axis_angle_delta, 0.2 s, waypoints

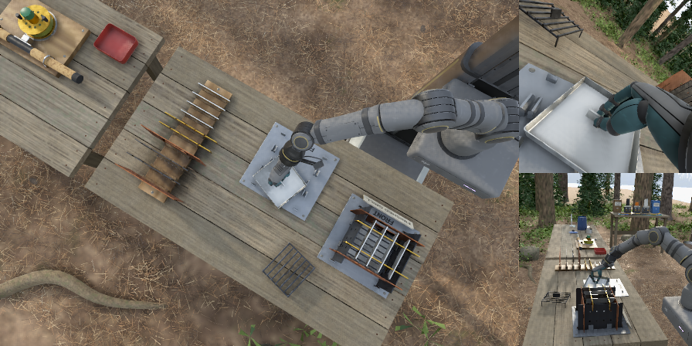R 463 -417 837, 6 13 -99, 94 -34 1, 0, tips 13 34 104, 18 43 104, 5 43 105. Base. Camera 610 -407 1919, -12 -7 -99, -51 86 0

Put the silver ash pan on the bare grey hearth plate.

position: 0.0 0.0 1.5; rotation: 0.99 -0.01 -0.11 0.1; gripper: 0.1; thumb: 0.3 2.4 -1.1; index: -0.2 -1.2 -0.6; middle: -0.1 -0.8 -0.4
